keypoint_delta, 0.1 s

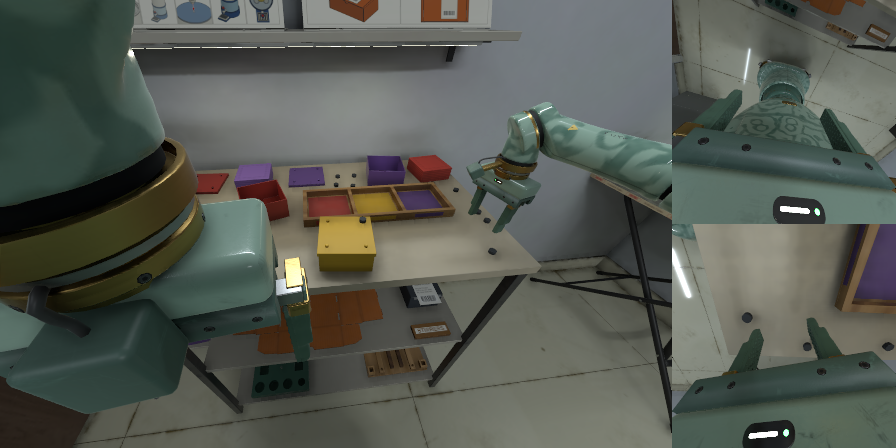R 359 359 445, -1 100 0, -38 0 93, 62. L -86 187 68, 0 100 0, 98 0 22, 110. Base. Head -13 40. Camera 415, 0 65 76, 100 0 0

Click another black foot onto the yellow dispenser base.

R521504525501499499501499499 L500500500
